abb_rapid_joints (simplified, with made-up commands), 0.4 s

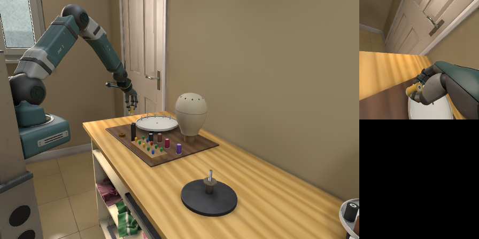R joints -3 38 101 4 0, 668 45 921, -1 0 -100, 100 5 -1, 18, tips 15 29 124, 24 62 125, 6 62 126. Torso joints 647. Camera -417 -800 1308, 85 42 -32, 45 -89 3
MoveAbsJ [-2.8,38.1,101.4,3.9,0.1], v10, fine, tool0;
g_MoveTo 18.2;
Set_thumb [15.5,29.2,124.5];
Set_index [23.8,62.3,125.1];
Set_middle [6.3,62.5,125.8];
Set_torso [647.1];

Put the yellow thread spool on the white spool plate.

MoveAbsJ [0.1,42.3,89.3,11.5,-0.5], v200, fine, tool0;
g_MoveTo 3.1;
Set_thumb [16.3,41.7,121.1];
Set_index [23.1,57.7,123.7];
Set_middle [5.6,56.3,123.3];
